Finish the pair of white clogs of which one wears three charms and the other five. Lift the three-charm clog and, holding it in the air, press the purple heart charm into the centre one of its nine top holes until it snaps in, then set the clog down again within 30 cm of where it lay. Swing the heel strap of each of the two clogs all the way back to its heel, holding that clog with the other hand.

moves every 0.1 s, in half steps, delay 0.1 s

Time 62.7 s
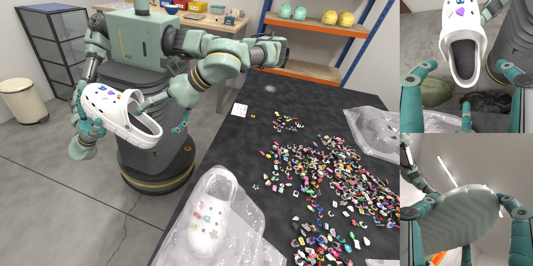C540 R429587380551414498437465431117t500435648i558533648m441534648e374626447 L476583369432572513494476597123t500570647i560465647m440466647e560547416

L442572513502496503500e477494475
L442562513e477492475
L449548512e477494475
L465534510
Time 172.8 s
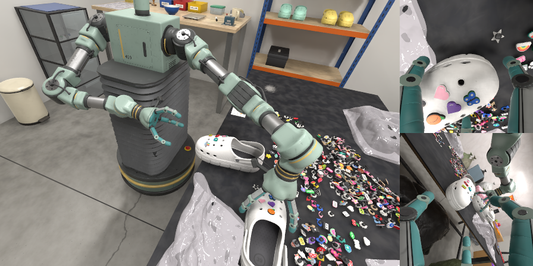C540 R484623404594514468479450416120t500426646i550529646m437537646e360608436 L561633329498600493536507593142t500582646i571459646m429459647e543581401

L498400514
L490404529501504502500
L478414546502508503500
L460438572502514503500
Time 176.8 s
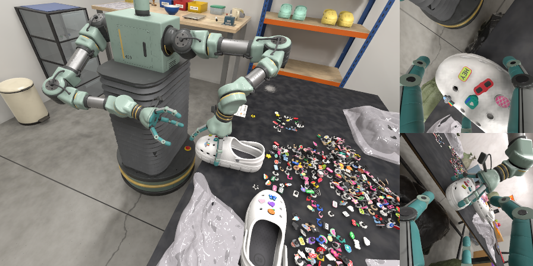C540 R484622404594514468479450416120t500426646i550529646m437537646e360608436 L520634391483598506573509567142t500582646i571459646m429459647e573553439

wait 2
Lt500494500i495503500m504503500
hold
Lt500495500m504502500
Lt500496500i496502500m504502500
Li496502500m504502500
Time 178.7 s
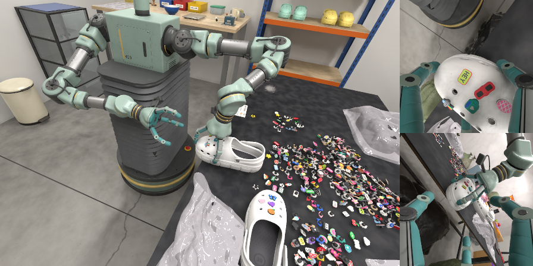C540 R484622404594514468479450416120t500426646i550529646m437537646e360608436 L520635391483598505573509567115t500569647i553469647m443466647e573554438

Lm543527493
hold
Lt500466499
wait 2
L498484501
L498466501
L497442502
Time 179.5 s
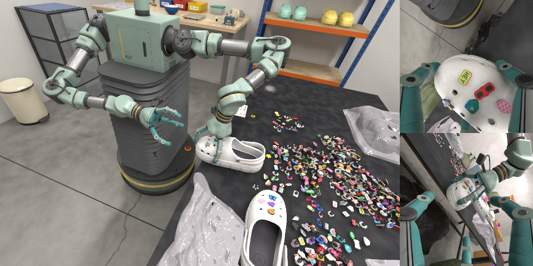C540 R484623404594514468479450416120t500426646i550529646m437537646e360608436 L520633391483598506573509567114t500568647i552469647m444466647e573553439

L497426500499498498500
L496416488499490498500
L496418470500482500500
L493438449500472500500
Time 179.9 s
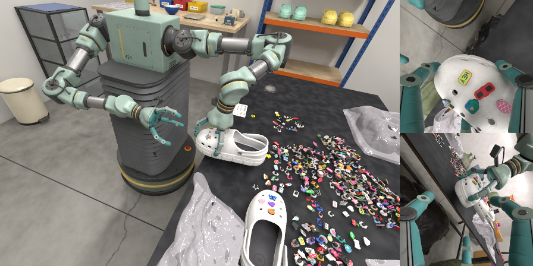C540 R484622404594514468479450416120t500426646i550529646m437537646e360608436 L520623390483598505571509569114t500568647i552469647m444466647e574550440

L492462432500464500500
L490482423502460499500
L490492419499456498500
L488496420499456498500
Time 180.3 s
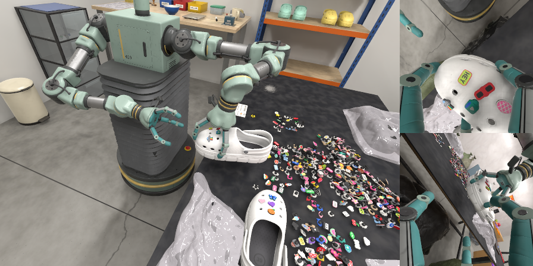C540 R484623404594514468479450416120t500426646i550529646m437537646e360608436 L519617377482598502554508584114t500568647i552469647m444466647e571560432

L488496417499456498500i459524491m543529493e463580437
L488494417499456498500e456570435
L488496417499456498500
L487496419499456498500
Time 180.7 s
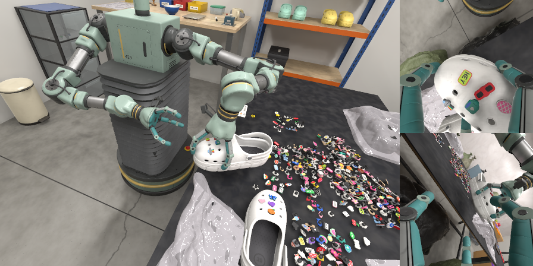C540 R484622404594514468479450416120t500426646i550529646m437537646e360608436 L517617364482598498534508594114t500568647i552469647m444466647e567570425

L488496420499456498500
L488496420499456498500
L490494419499456498500
L488496417499456498500
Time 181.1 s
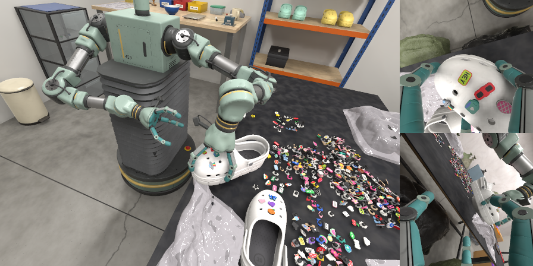C540 R484622404594514468479450416120t500426646i550529646m437537646e360608436 L516617351484598493509508599114t500568647i552469647m443466647e559577415

L488494417499456498500
L488496417499456498500
L488494420499456498500
L488496420499456498500
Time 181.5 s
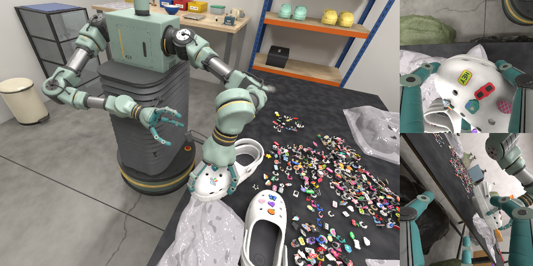C540 R484622404594514468479450416120t500426646i550529646m437537646e360608436 L514617336486598490484508598114t500568647i552469647m443466647e550579406

L488494420499456498500
L487496419499456498500
L488496417499456498500
L488504417499456498500
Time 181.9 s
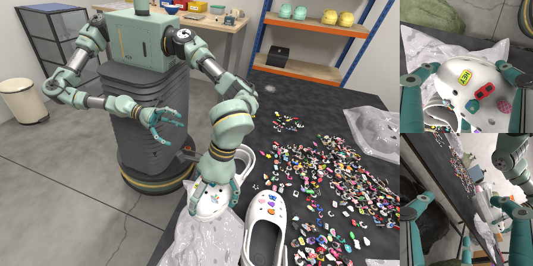C540 R484622404594514468479450416120t500426646i550529646m437537646e360608436 L512617320489598486457508590114t500568647i552469647m443466647e535578394

L489514425499458498500
L491534443499468498500
L494550464499478498500
L498560484
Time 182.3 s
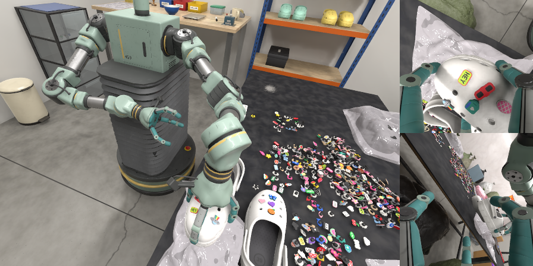C540 R484622404594514468479450416120t500426646i550529646m437537646e360608436 L511621310492599485441508580114t500568647i552469647m443466647e525576388

L499560496
L498552501
L498542504499500498500
L498530504t500461496i457526489m546528490
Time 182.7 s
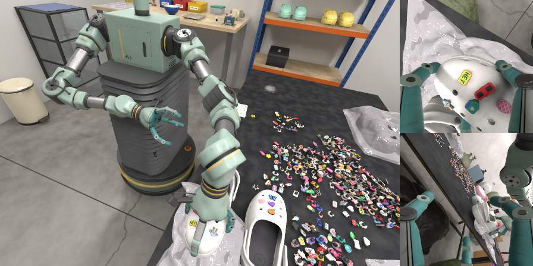C540 R484622404594514468479450416120t500426646i550529646m437537646e360608436 L511631308493598484438508578114t500568647i552469647m443466647e521580388

L499520506
L500510503
hold
hold
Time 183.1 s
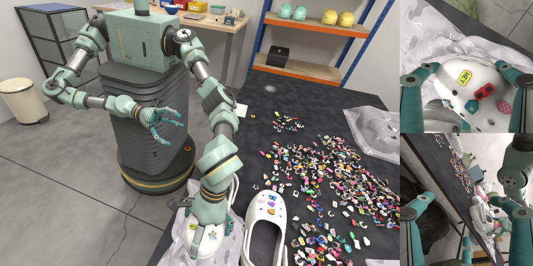C540 R484622404594514468479450416120t500426646i550529646m437537646e360608436 L511635308493598484439509578113t500567646i552469647m444465647e521582388

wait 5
L499500506
hold
hold
hold
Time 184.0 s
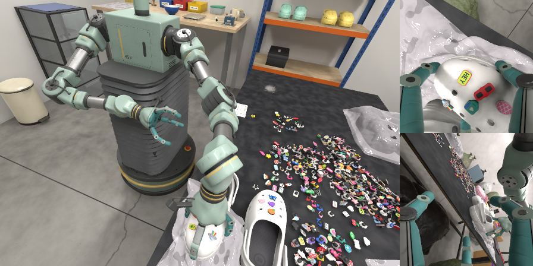C540 R484622404594514468479450416120t500426646i550529646m437537646e360608436 L511635308493598484438509578113t500567646i552469647m444465647e521582388

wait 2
Rt500504500i511506500m503498500 L498502504t500467499i462523492m540525494
Rt500496500i518510500m495502500 Lt500486501i483510500m517511501
Rt500491500i519511500m491505500 Lt500501500i501500500m499500500
Ri513507500m491505500 Lt500502500i501499500m499499500
Rt500495500 Lt500503500i502499500m498499500
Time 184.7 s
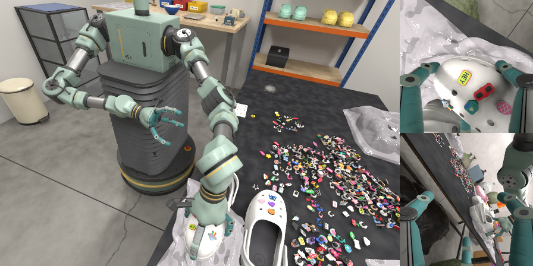C540 R484622404594514468479450416137t500423647i565538647m433538647e360608436 L511635308493598484438509578116t500568646i553469647m443464647e520582388

Lt500503500i503499501m497499501
Lt500509499i511494500m490496500
Lt500510501i516491500m488495500
Lt500507501i513493499m491497499
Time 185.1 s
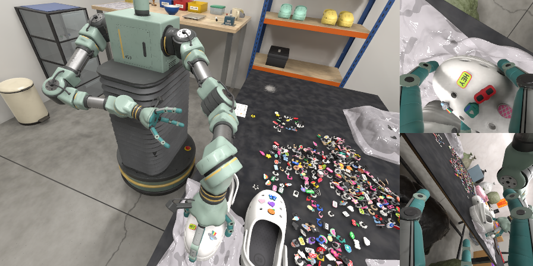C540 R484623404594514468479450416142t500418646i571541647m429541646e360608436 L511636308494599484439509578126t500573646i558466647m438462647e520582388

Lt500505501m496499500
Lt500502500
hold
hold
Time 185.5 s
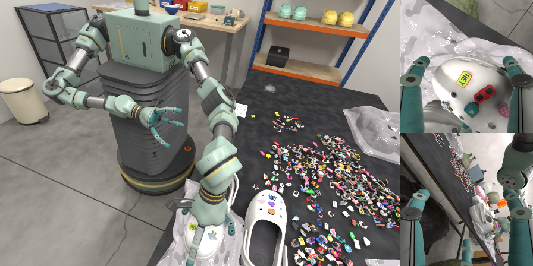C540 R484622404594514468479450416142t500418646i571541647m429541646e360608436 L511635308494599484439509578142t500582647i571459646m429458647e520582388

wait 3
L499494506
hold
hold
L499496506
hold
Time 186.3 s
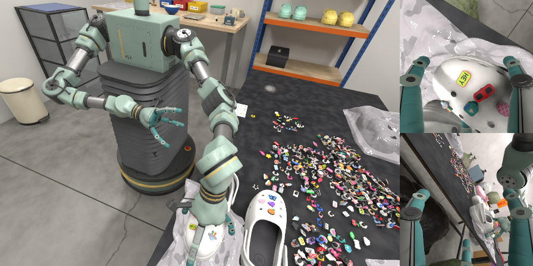C540 R484622404594514468479450416142t500418646i571541647m429541646e360608436 L511635308494599484439509578142t500582647i571459646m429458647e521582388

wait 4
L501472507
L501450512
L504426515
L504416518
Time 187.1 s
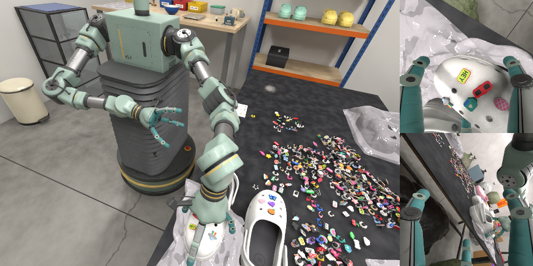C540 R484623404594514468479450416142t500418646i571541647m429541646e360608436 L511632309494599484438509578142t500582647i571459646m429458647e522582388

L505406519
L505398522
L502396532
L501398543
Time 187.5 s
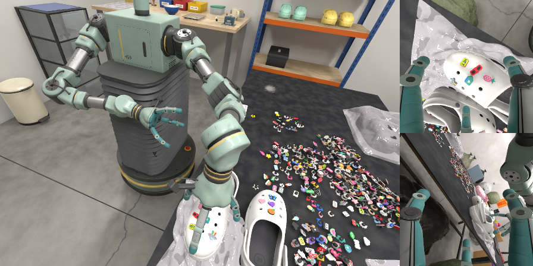C540 R484622404594514468479450416142t500418646i571541647m429541646e360608436 L512618311494598484438509578142t500582647i571459646m429459647e526577389

L496410559
L494420573
L490430584
L489438586
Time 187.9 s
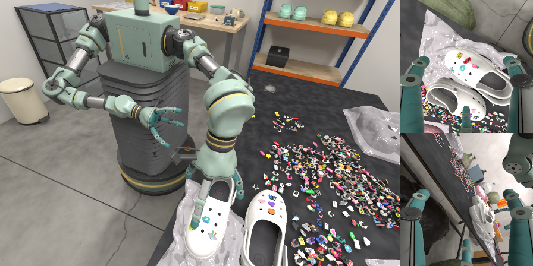C540 R484622404594514468479450416142t500418646i571541647m429541646e360608436 L512603319494598483438509578142t500582647i571459646m429459647e533571392

L491458566
hold
L495492517
hold
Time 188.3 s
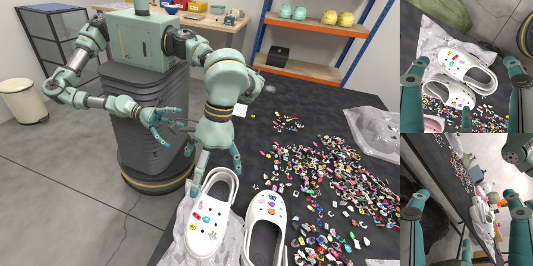C540 R484622404594514468479450416142t500418646i571541647m429541646e360608436 L511596330494598483439510578142t500582647i571459646m429459647e542568397

hold
hold
hold
hold
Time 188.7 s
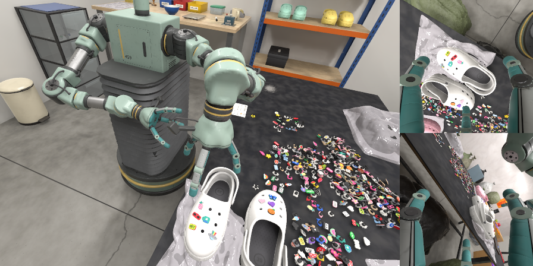C540 R484622404594514468479450416142t500418646i571541647m429541646e360608436 L510596331494599484438509578142t500582647i571459646m429459647e542567397

hold
hold
hold
hold
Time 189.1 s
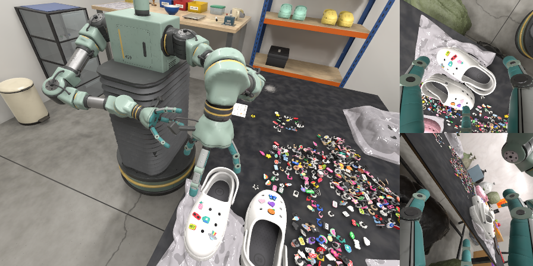C540 R484622404594514468479450416142t500418646i571541647m429541646e360608436 L510596331494599484438509578142t500582647i571459646m429459647e542567397

hold
hold
hold
hold
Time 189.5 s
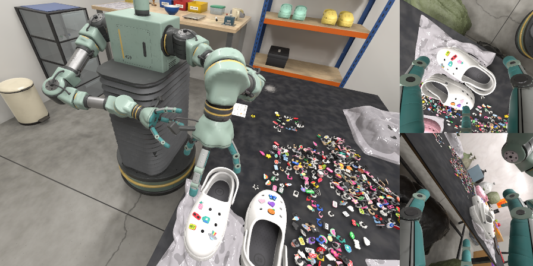C540 R484622404594514468479450416142t500418646i571541647m429541646e360608436 L510596331494599484438509578142t500582647i571459646m429459647e542567397

done
